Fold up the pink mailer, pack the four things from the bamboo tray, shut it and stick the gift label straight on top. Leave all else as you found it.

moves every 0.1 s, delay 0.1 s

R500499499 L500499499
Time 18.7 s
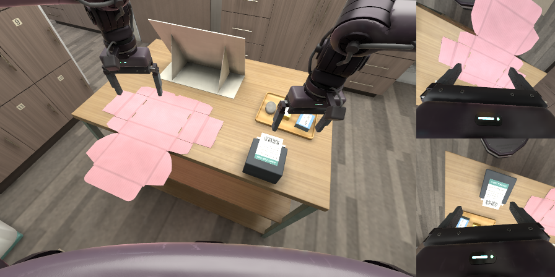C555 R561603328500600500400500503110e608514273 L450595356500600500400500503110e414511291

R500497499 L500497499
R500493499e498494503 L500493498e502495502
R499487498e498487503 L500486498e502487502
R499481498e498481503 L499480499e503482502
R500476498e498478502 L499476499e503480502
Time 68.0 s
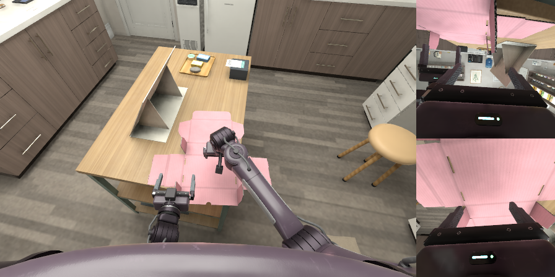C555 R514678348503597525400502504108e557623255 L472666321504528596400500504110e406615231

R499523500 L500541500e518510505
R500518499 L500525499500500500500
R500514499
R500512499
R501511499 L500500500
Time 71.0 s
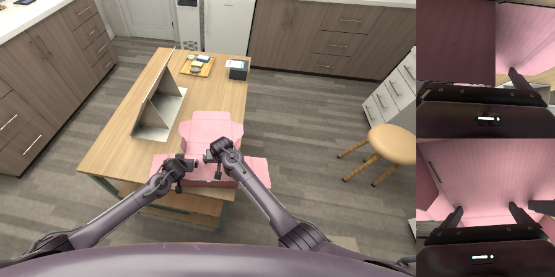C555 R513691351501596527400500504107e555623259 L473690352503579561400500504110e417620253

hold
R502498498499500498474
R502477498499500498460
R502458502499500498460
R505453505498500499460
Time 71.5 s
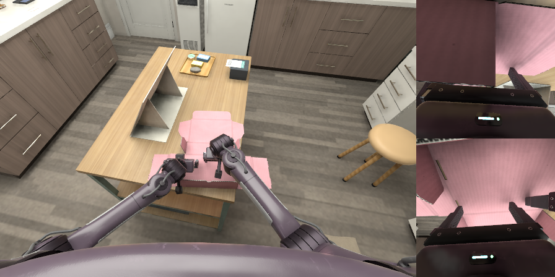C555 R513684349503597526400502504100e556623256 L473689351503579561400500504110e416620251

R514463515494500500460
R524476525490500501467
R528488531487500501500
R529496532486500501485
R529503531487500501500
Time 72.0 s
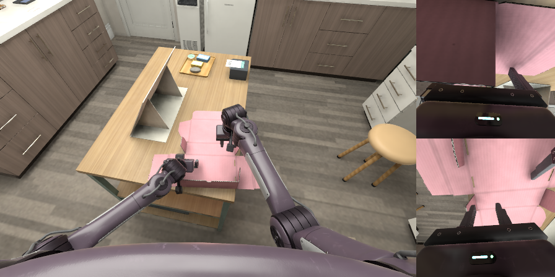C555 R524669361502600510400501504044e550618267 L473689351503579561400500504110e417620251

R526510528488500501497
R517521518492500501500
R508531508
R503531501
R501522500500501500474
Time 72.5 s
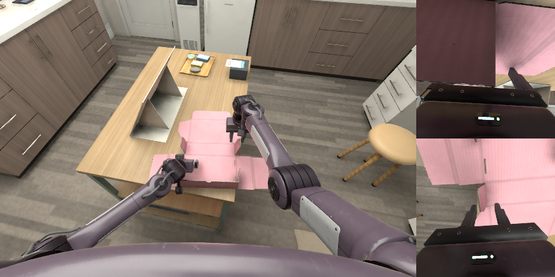C555 R534680371500600494400500504041e549603287 L473689351503579561400500504110e416620251

R498512500
R496504500
hold
hold
hold
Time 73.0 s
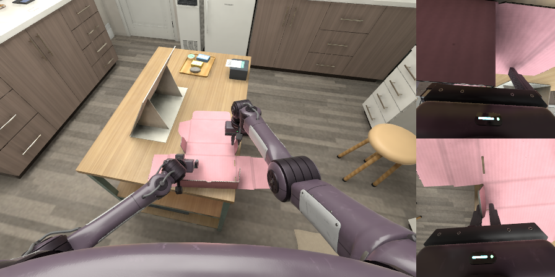C555 R533684371499600494400500504015e548599290 L473689351503579561400500504110e416620251

R500500500500500500485
hold
hold
R500500499
hold
hold
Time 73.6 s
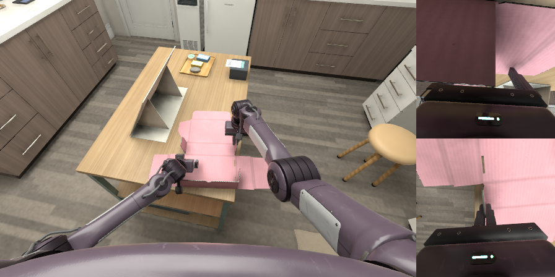C555 R533684371499600494400500504002e548599290 L473689351503579561400500504110e416620251

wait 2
R500498499506500499500
R500496497511500499500
R500494496516500500500
R501494495518500500500
R501494494519500499500
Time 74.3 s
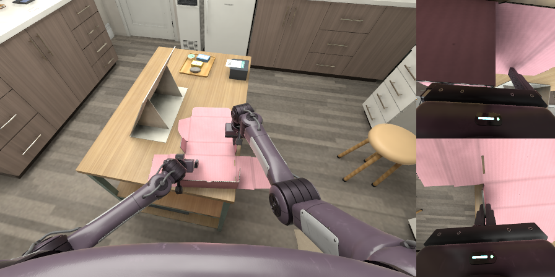C555 R533683370501600508400500504002e551611278 L473689351502579561400500504110e417620251

R501494494519500499500
R501495493520500500500
R500496493521500500500
R500498492521500499500e532508470
R500500492521500499500
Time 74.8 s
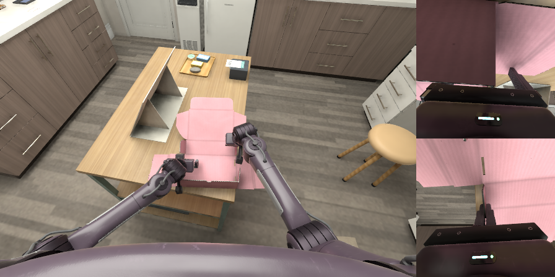C555 R533679366502590544400500504002e561623257 L473690351502579561400500504110e417620251

R500502491521500499500
R500504491521500499500
R500506489517500500500
R500509488513500500500
R500512486508500500500
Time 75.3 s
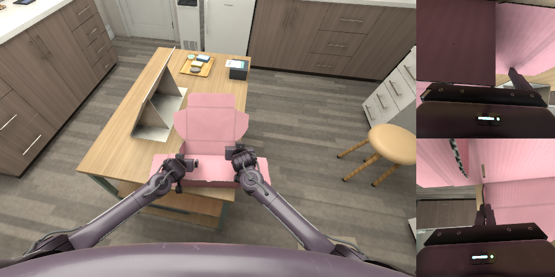C555 R532677362504566575400500505002e575623246 L473690352502579561400500504110e417620252

R500515484504499500500
R500518481
R499522479494500499500
R499523480491500499500
R499525482488500501500
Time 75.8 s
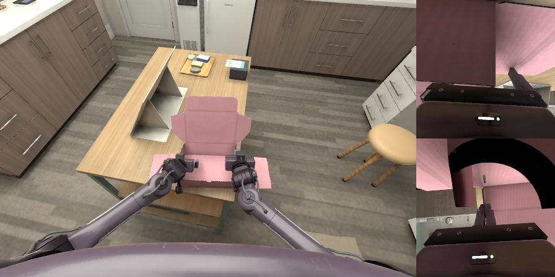C555 R532678356504553585400500504002e577623240 L473690351503579561400500504110e417620252

R500526484
R500526487490500500500
hold
hold
hold
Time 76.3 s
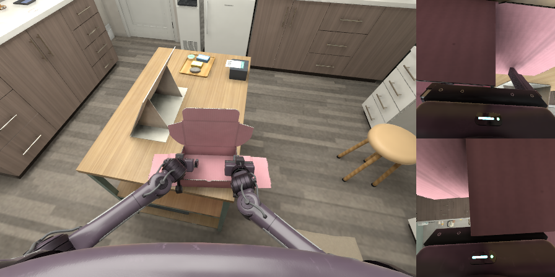C555 R532682352504558581400500505003e577624239 L473690352503579561400500504110e417620253

hold
hold
L498505498501500500460
L496498498501500500460
R501514499 L497497498502500500460
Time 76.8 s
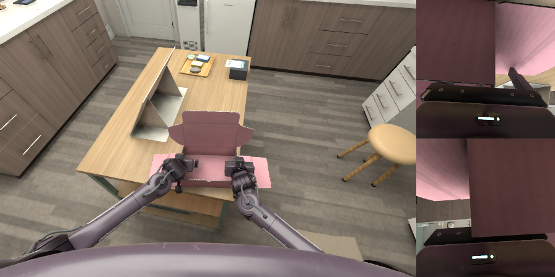C555 R532682351504559580400500505002e577624238 L473689352502580560400500504110e417620252

L499499500
L500502500501500500460
L500502500500500500460
L500503500500500500460
L500502501500500500460
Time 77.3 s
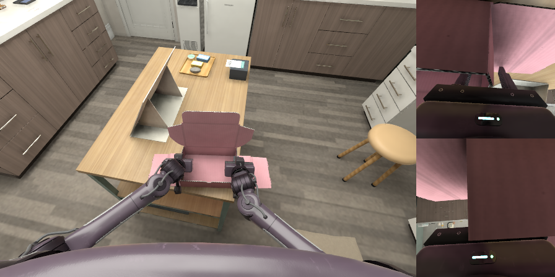C555 R532682351504559580400500505002e577624238 L472688351502579561400500504053e415619251

L501502500500500500462
hold
L500503500
hold
hold
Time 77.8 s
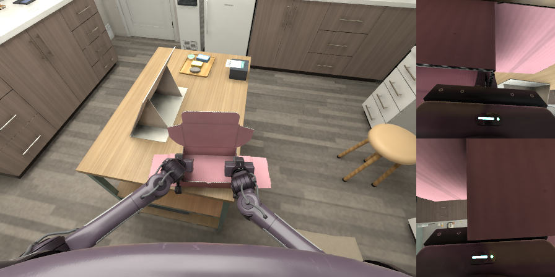C555 R532682351504560580400500505002e577624238 L473688351503579561400500505002e415620251

hold
hold
R500501501500500500500
hold
hold
hold
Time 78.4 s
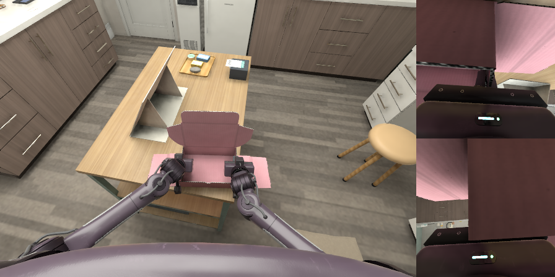C555 R531682350504560580400500505002e577624237 L472688350503579561400500505002e415619250

hold
R500499499
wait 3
R500499499500500500530
hold
R500500499
hold
hold
L499504499501500500500
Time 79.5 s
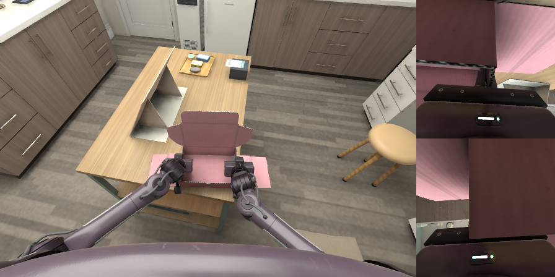C555 R531682350504560580400500505018e577624236 L472688350503579561400500504002e415619250

hold
hold
R500498499499500500527
R501487491496500500500
R504474483496500500540
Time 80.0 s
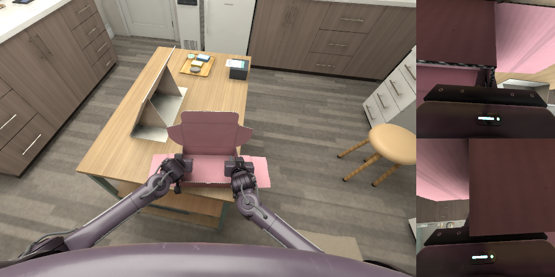C555 R531682350504560580400500505032e577624236 L472688350503579561400500504002e415619250

R515470481493499503540
R528474485488498506500
R534485491485497507500
R536497495485497506500e485504479
R538503496484498506500e457514485
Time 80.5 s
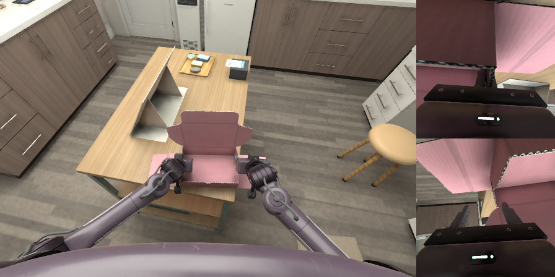C555 R541669343497574568400493502075e587620227 L472688351503579561400500504002e415619250

R539505494483498507500e440517503
R540505494483497507500e435514526
R538505493483497508500e444508547
R535505493484498508500e460500563
R535504494484498507500e472490575
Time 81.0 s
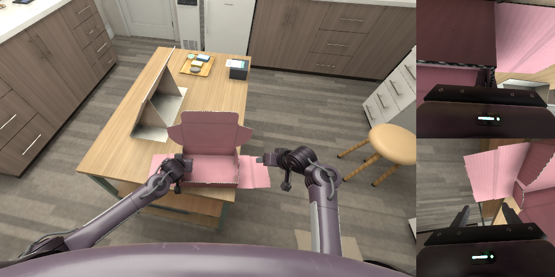C555 R563671340483589542402481502075e559626233 L472688350503579561400500504002e415619250

R533510496484497507500e487485572
R530522497485497507500e507484551
R522534498489497505500e526495516
R511544499494499502500e537504487
R503551499
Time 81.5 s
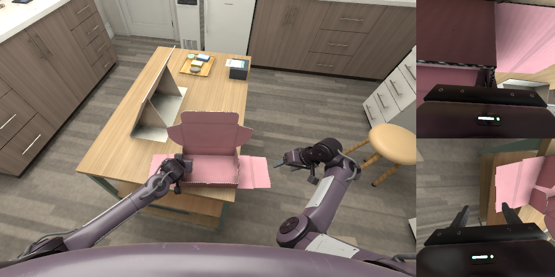C555 R580682337470594517405469503075e556621260 L472688350503579561400500504002e415619249

R500554499
R501543499
R501520499
hold
hold
